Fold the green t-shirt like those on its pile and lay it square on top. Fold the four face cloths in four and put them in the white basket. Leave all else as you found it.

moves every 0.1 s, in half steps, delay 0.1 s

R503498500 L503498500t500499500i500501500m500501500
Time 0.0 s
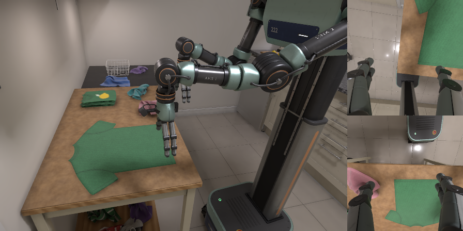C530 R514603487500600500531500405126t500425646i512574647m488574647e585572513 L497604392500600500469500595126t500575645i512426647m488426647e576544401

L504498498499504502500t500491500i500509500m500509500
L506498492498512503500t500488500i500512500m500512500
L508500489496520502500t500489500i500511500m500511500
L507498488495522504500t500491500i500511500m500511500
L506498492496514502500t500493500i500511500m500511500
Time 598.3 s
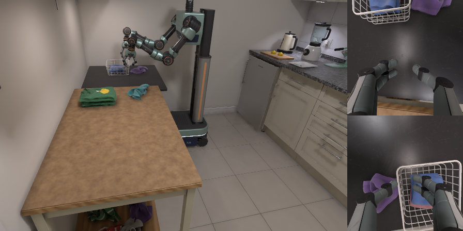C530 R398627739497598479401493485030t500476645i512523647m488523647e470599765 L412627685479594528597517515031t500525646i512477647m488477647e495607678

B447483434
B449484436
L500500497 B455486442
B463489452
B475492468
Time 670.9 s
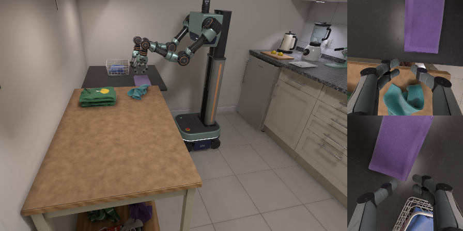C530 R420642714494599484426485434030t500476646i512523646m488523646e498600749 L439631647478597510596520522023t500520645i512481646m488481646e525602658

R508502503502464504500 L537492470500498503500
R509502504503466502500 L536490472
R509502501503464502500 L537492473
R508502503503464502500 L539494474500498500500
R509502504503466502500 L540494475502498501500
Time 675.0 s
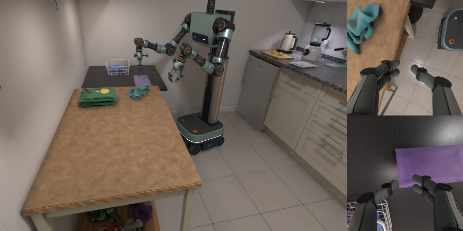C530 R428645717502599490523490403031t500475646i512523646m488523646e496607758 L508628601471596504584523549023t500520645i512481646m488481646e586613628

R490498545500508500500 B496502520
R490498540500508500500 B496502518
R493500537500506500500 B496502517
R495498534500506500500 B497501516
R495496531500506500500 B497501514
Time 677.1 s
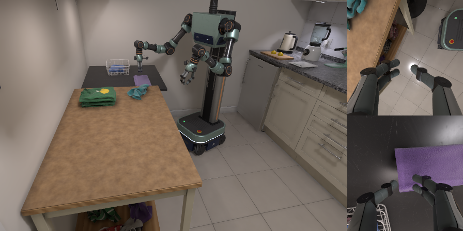C530 R428652717502600491522490403031t500475646i512523646m488523646e494607763 L527627592471596500578523558023t500520645i512481646m488481646e602613629

R503536502
R503526502502500501500
R503512502
R502502501
hold
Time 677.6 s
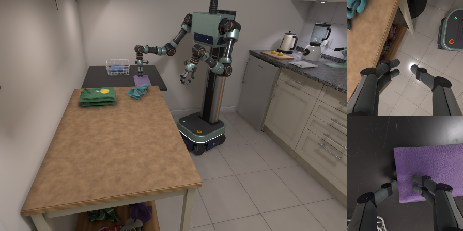C530 R429661717502600492522491403030t500476646i512523646m488523646e496608762 L527627592471596500578523558023t500520645i512481646m488481646e602613629

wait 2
R502500501m500500501
R502502501
R503504500
R503504500
R502504501m500501500
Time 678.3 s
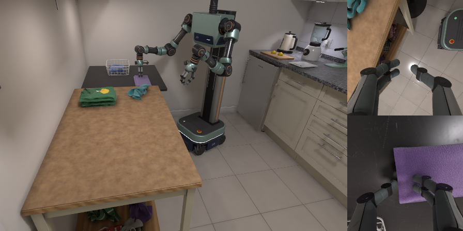C530 R429662717502600491522491403030t500476645i512523646m488523647e496608762 L528627592471596500578523558023t500520645i512481646m488481646e602613629

Ri500501501
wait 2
Rt500505500i500496500m500496500
R502504501498500499500
Rt500505500i500495500m500495500
R502504504498502499500t500505500i500496500m500495500
R502506504498502499500t500505500i500496500
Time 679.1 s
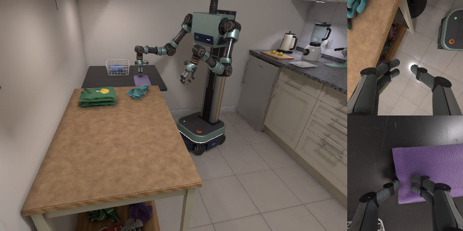C530 R429662716502599490522490403022t500480645i512520646m488520646e496608763 L528628592471596500578523558023t500520645i512481646m488481646e602613629

R502506504498500499500t500505500i500496500m500495500
R502504504497500498500t500505500i500496500m500495500
Rt500505500i500496500m500495500
R501506506498500499500t500505500i500495500m500495500
Rt500505500m500495500
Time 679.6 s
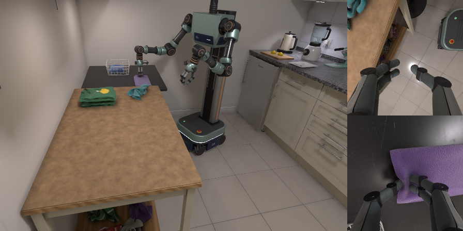C530 R429662716503599487522486403012t500487646i512517646m488516647e496608764 L528627592471596500578523558023t500520645i512481646m488481646e602613629

Rt500505500i500495500m500494500
Rt500506500i500495500m500497500
Rt500506499i500494499m500499499
Rt500503499i500498499m500497499
R502506504t500512494i500489496m500488496
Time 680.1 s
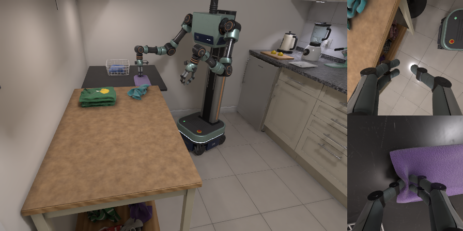C530 R429662717504599486522485404007t500491647i512516648m488516647e496608764 L528627592471596500578523558023t500520645i512481646m488481646e602613629

Rt500521488i500482493m500480493
Rt500528482i500476489m500475489
Rt500527483
Ri500478490
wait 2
R502496504502502501500
R503484500500502503500
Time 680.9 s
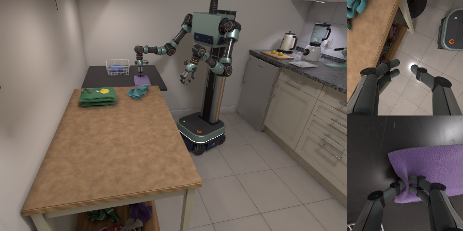C530 R429662716504599486522485403003t500493645i512513646m488513647e496608764 L528627592471596500578523558023t500520645i512481646m488481646e602613629

R504470495499500504500
R505458489498500506500
R507454483
R507456478499500504500
R508460471502500504500
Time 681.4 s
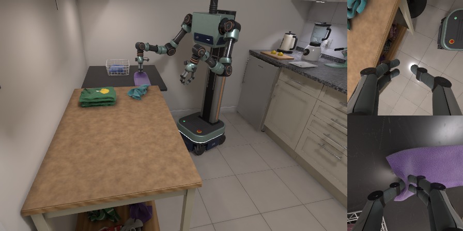C530 R430653714500599485522486403003t500493645i512513646m488512647e496608765 L527627592471596500578523558023t500520645i512481646m488481646e602613629

R509464467502500504500
R509470464502502504500
R510472463504502505500
R512474459505500504500
R512478459508500503500
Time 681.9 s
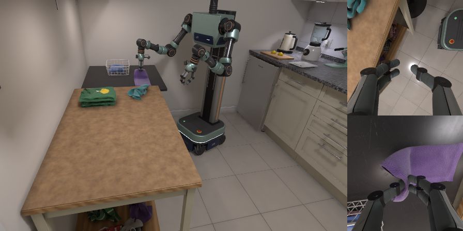C530 R432644704495599488521489403002t500493645i512513646m488512647e497609756 L527627592471596500578523558023t500520645i512481646m488481646e602613629

R511482458509500504500
R512484457509500504500
R513486455509500504500
R512490457509500504500
R511496454510500503500t500526484
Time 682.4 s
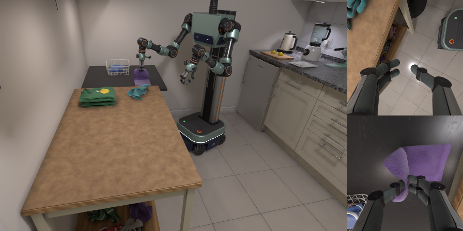C530 R434640692492600496522498402002t500493645i512512646m488512647e500608740 L527628592471596500578523558023t500520645i512481646m488481646e602613629

R511504454513500502500
R510510455514500501500
R512512457513500502500
R512516457513500502500
R511518461513500502500
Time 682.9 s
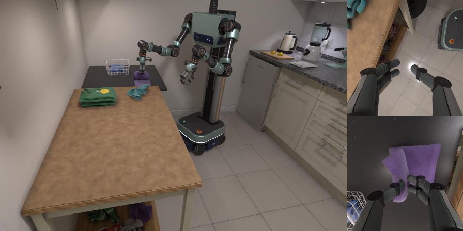C530 R437643679490599509522511403002t500493645i512512646m488511646e503603724 L527628592471596500578523558023t500520645i512481646m488481646e602613629

R509524464510500503500
R510528470508500503500
R508526476506500502500
R503518485
R504508495502500501500
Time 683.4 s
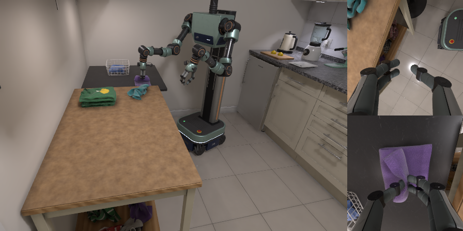C530 R439650670489598518521520404002t500493645i512512646m488511646e504597715 L528628592471596500578523558023t500520645i512481646m488481646e602613629

hold
hold
hold
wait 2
R499498502
hold
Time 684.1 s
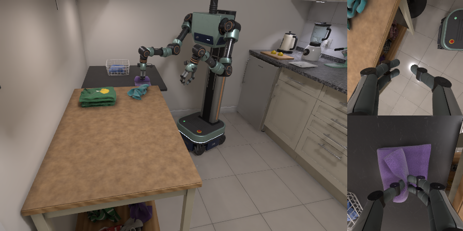C530 R439651670489598518521520404002t500493645i512512646m488511646e504597714 L528628592471596500578523558023t500520645i512481646m488481646e602613629

hold
R500498503
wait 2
R503504500
R504508495498500499500
R504514491
R505518489498498499500
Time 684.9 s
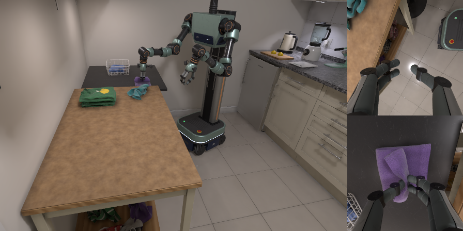C530 R439652669489598518521520404002t500493645i512512646m488511646e504596714 L528628592471596500578523558023t500520645i512481646m488481646e602613629

R507522490497498500500
R505522494497500500500
R502520497497500500500
R500512500
R502506501498500499500
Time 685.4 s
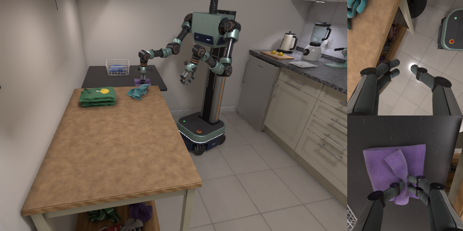C530 R440658667489598516522518404002t500493645i512512646m488511646e504596713 L528628592471596500578523558023t500520645i512481646m488481646e602613629

hold
hold
R502500501496500499500t500526484i500480491m500480490
R504500498491500499500t500517489i500487494m500486493
R504498495487500498500t500499497i500499498m500499498
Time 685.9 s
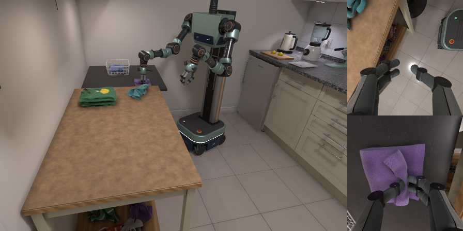C530 R440659666490599514522516404002t500493645i512512646m488511646e503596714 L528628592471596500578523558023t500520645i512481646m488481646e602613629

R504496491482500497500t500487500i500508500m500509500
R504498488484500495500t500485501i500510501m500510501
R505498486484500495500t500486501i500510501m500510501
R503494485484500495500t500489501i500505501m500505501
R503494485486500495500i500501500m500501500
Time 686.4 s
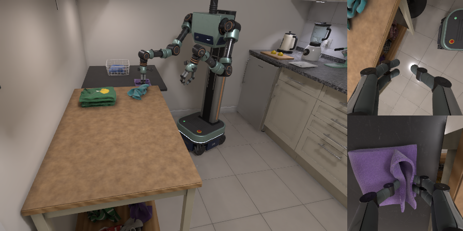C530 R441659663493600500522501403024t500479645i512520646m488520647e504599717 L528628592471596500578523558023t500520645i512481646m488481646e602613629

R503496485486500495500i500499500
R506496485486500495500t500504499i500497499m500496499
R506496485488500496500t500513497i500492498m500492498
R505498484491500496500t500520494i500488496m500487496
R505498484491500496500t500518494i500488496m500488496
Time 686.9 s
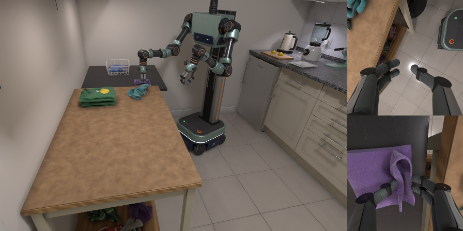C530 R442658658498599487522488403025t500477645i512519646m488519646e503599718 L528627592471596500578523558023t500520645i512481646m488481646e602613629

R505494484490500497500t500509497i500493498m500493498
R505494486490500497500t500501501i500498501m500498501
R504492488490500497500t500496503i500501502m500501502
R503488490492500497500t500496503i500502502m500502502
R503484492496500499500m500501501
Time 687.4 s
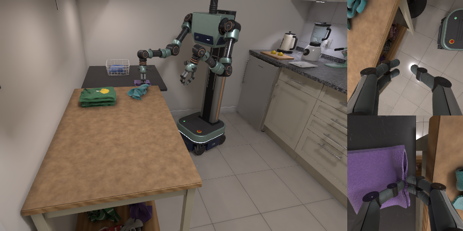C530 R443657653501598478521479405003t500490642i512510644m488510645e503599719 L528628592471596500578523558023t500520645i512481646m488481646e602613629

R504484495497500500500t500498502
R504488498t500493502i500507502m500508501
R503494500498500499500t500491502i500510502m500510501
Rt500492501
Ri500505500
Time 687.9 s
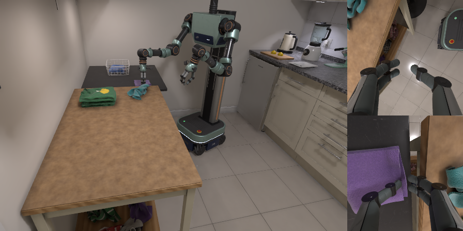C530 R444654651502597476521476405016t500483645i512516646m488516646e503599718 L528628592471596500578523558023t500520645i512481646m488481646e602613629

hold
R500496503t500496500i500503500m500504500
R499486509t500493500i500507500m500507500
R497478518500498500500
R494476532503498500500
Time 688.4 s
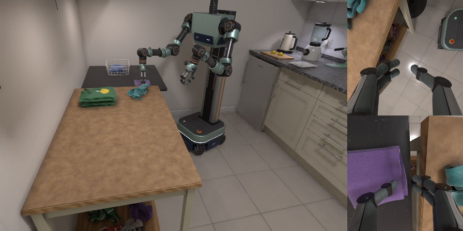C530 R443653652502597476521476405033t500474646i512524647m488525647e503599719 L528628592471596500578523558023t500520645i512481646m488481646e602613629

R490474547506498499500
R488480553508500499500
R487488555511500498500
R488492558510498500500
R488496558508498499500
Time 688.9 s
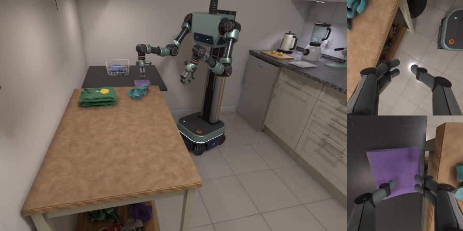C530 R440648665503598483522483404039t500471646i512527647m488527647e501601724 L528628592471596500578523558023t500520645i512481646m488481646e602613629

R489504556506500499500
R489510556
R491512546
R495510531
R498504516
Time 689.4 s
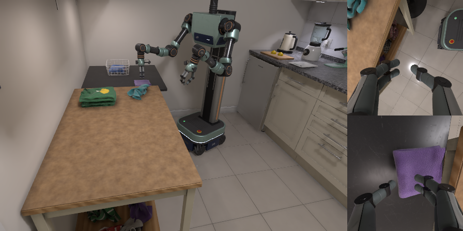C530 R437650679503599486523485404039t500471646i512527647m488527647e499605733 L528627592471596500578523558023t500520645i512481646m488481646e602613629

hold
hold
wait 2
R503498500
hold
hold
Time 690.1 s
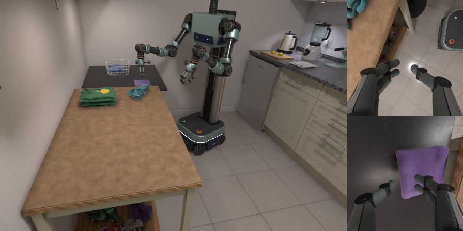C530 R437651680503599486523486404039t500471646i512527647m488527647e499605734 L527627592471596500578523558023t500520645i512481646m488481646e602613629

hold
R501504498
R502512494
R504518491
R504524491500502500500
R504530495
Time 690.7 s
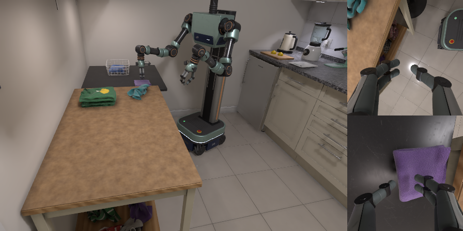C530 R437654678503599486522486404039t500471646i512527647m488527647e500605733 L527628592471596500578523558023t500520645i512481646m488481646e602613629

R501528498
R502522501
R500516503
hold
R502502501
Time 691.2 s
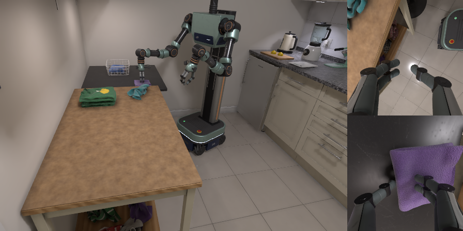C530 R438661678503599486522485403039t500471646i512527646m488527646e500605733 L528627592471596500578523558023t500520645i512481646m488481646e602613629

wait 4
R502502501
R502504501
hold
Rm500501501
R502504501
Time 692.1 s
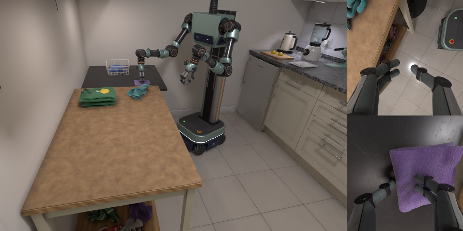C530 R438661677503599486522485404038t500471646i512527646m488527646e500605733 L528627592471596500578523558023t500520645i512481646m488481646e602613629

Ri500501501
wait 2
R502502501500500500500t500504500i500497501m500496501
R502504501497500498500t500505500i500495500m500495500
R502504501492500497500t500505500i500495500m500495500
R502504501491500499500t500505500i500494500m500494500
